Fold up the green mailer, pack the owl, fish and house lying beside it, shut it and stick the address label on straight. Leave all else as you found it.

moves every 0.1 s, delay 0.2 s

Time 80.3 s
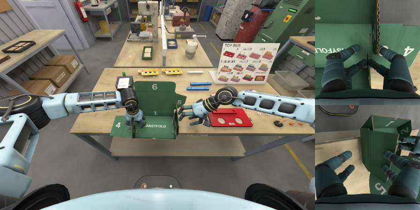C552 R535620322445583501417445502064t519460624i519540623m481540623r481460624e618550271 L469638325500600500400500502028t518521632i519477631m481493626r481508626e402564293 E500552

Rm500500501 Lt500488498i500510497
Lt500491498i500509497
Li500509496
hold
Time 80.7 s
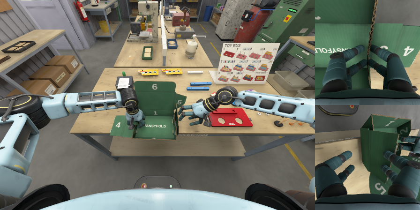C552 R535620322445583501417445502064t519460624i519540623m481540624r481460624e618550271 L469637325500600500400500502003t518508631i519488627m481493626r481508626e402564293 E500552

hold
Lt501496499i500509496
R497501499m500501500 L499501499502500500500t501495498
R493502499 L498502500505500500500t501493497
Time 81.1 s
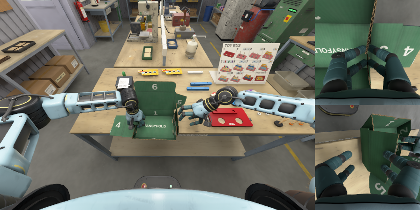C552 R535620322445583501417445502064t519460624i519540623m481540624r481460624e618550271 L469637325500600500400500502000t518507631i519491626m481493626r481508626e402564293 E500552

R488505499 L497503501509500499500t501492496i500507496
R483507499 L497505502512500499500t500490496
R479509500m500501499 L496508503515500499500t500490496
R478509501 L496509503516500500500
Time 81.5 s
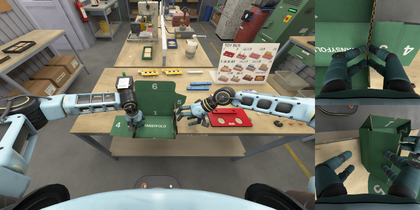C552 R532622323445583501417445502064t519460624i519540623m481540624r481460624e616551274 L469638326500600509400500503000t519506630i519491626m481493625r481508625e400564292 E500552

R477509501 L495511503516500499500
R477509501m500501500 L496512502516500499500e492516489
R479509500 L496512501515500499500e491526484
R482507500 L496511499513500500500e492530483
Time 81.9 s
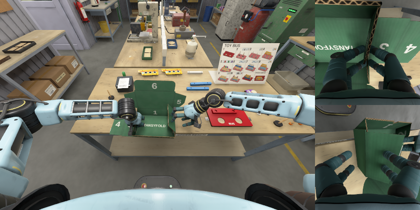C552 R525625323445583501417445502063t519460624i519540623m481539623r481460624e613551279 L468639327500597526400500502000t519503629i519489626m481493625r481507625e398565290 E500552

R487505500 L496509499512500500500e493531481
R492503500m500501501 L497508497512500500500e494531479
L498507497510500499500e495527480
Rm500502501
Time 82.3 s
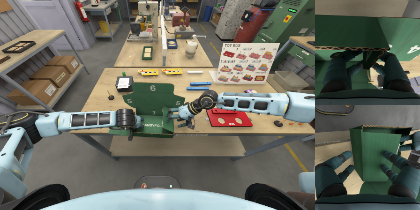C552 R520627323444583501417444502064t519460624i519540623m481539623r481460624e609552283 L467641328501591541400500503000t518503629i519489627m481493625r481507625e395573285 E500552

L498505498503500500500
hold
Rm500503501
hold
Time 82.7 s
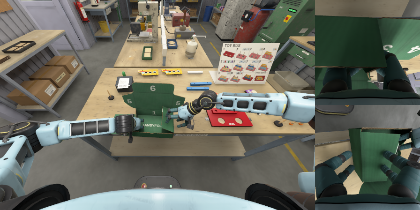C552 R519627323444583502417444502064t519460624i519540623m481539623r481460624e609552284 L467642327501587549400500503000t519503629i519489627m481493625r481507625e394580280 E500552

R493512499499500489500t500506493i500493493m500494493r500506493
R485533500498502470500
R482543502499502461500t500506493i500494493m500493493r500506493
R488536503500502466500t500507494i500493494m500492494r500506494e432487543
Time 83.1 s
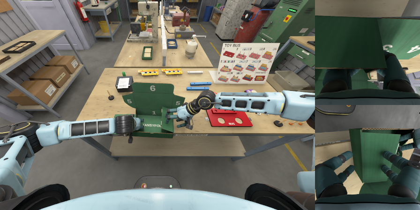C552 R517631323454589500411454503054t519465619i519535619m481537619r481465619e603550290 L467642328501587549400500503000t519503629i519489627m481493625r481507625e393580280 E500552

R496522502501501477500t500506495i500501500m500501500r500506495e455494524
R503514500500501485500t500505496i500502502m500503502r500505496e472498513
R505510499500500489500t500502500i500494498m500494498r500505499e481499508
R504509499500500491500i500491496m500491496
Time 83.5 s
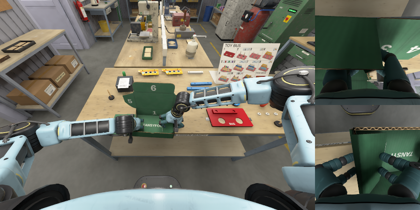C552 R517642324486599501401486505044t519472612i519532616m481533616r481471613e585547300 L467642327501587549400500503000t519503629i519489627m481493625r481507625e394580280 E500552

R503506499500500492500t500503499i500491495m500490495r500504499
R504503499500500492500
R505502499500500493500
Rt500501499i500497498m500497498r500503498
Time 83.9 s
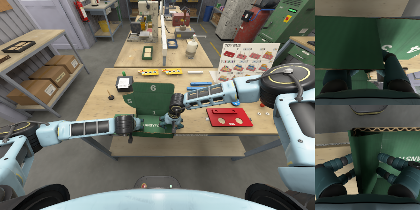C552 R518644323496600500400496505035t519475612i519526612m481525613r481475612e580547302 L467642327501587549400500503000t519503629i519489627m481493625r481507625e395580279 E500552

Rt500501499i500497498m500497498
R502500499500500499500t500501499i500497498m500497498r500502498
Rt500502498i500496497m500497497r500502498
R501499499m500497497r500502498
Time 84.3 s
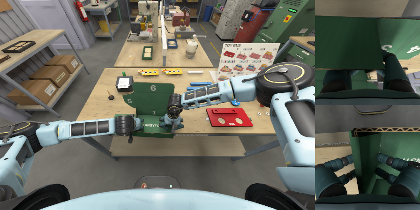C552 R519644323500600500400500505032t519476610i519524611m481524611r481477611e578546303 L467642327501587549400500503000t519503629i519489627m481493625r481507625e394580279 E500552

Rt500505498i500493497m500494496r500504497
R500500499t500504498i500494497 L500500499500500500500
Rm500495498r500504498
Rt500503499i500495498m500495498r500505498
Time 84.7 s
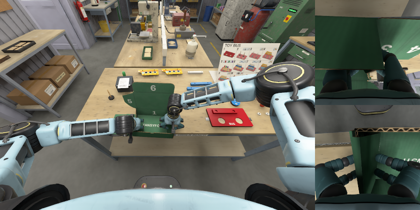C552 R519644323501600500400501505025t519479608i519521609m481521609r481479609e578546303 L467642327501587549400500503000t519503629i519489627m481493625r481507625e394580279 E500552

R500499499t500503499i500495498r500505498
Rt500504499i500495498m500496498r500506497
Rt500504499i500495498m500495498r500506497
Rt500504499i500495498m500495498r500507497
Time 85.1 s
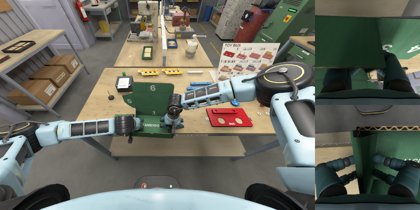C552 R519644323501600500400501505019t519482607i519517608m481517607r481482608e578546303 L467642327501587549400500503000t519503629i519489627m481493625r481508625e394580279 E500552

Rt500504498i500494497m500495498r500507497
Rt500505498i500494497m500495498r500507497
Ri500494497m500494498r500507497
Rt500505499i500494498m500494498r500507497
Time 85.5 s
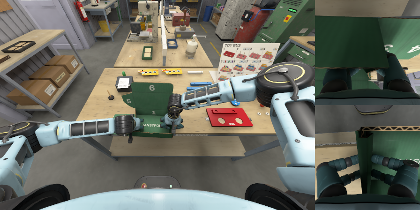C552 R519644323501600500400501505012t519485606i519514607m481513606r481485607e578546303 L467642327501587549400500503000t519503629i519489627m481493625r481508625e394580279 E500552

Ri500494498m500494498r500508497
Rt500505499i500494498m500495498r500508496
Rt500505498i500494497m500494497r500509495
Rt500505497i500493496 L501502499t500504501
